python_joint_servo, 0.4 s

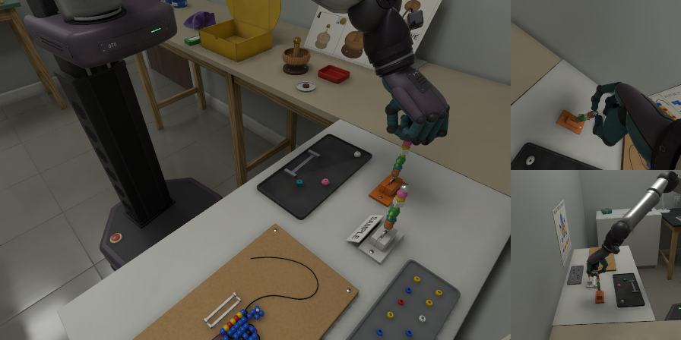R joints 2 70 36 56 -75 39 63, 776 146 136, 0 0 -100, 99 -15 0, 0, tips 10 37 106, 25 54 107, 6 44 70, -10 41 62, -21 40 56. Torso joints 766. Camera 842 -355 477, -48 55 -68, 78 63 -4
arm.servo_j([0.043, 1.228, 0.634, 0.978, -1.309, 0.687, 1.098])
arm.gripper.move(0.000)
arm.move_thumb(0.010, 0.037, 0.106)
arm.move_index(0.025, 0.054, 0.107)
arm.move_middle(0.006, 0.044, 0.070)
arm.move_ring(-0.010, 0.041, 0.062)
arm.move_little(-0.021, 0.040, 0.056)
torso.move(0.766)

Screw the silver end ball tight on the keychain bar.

arm.servo_j([0.043, 1.229, 0.635, 0.977, -1.308, 0.687, 1.097])
arm.move_thumb(0.016, 0.042, 0.104)
arm.move_index(0.022, 0.049, 0.105)
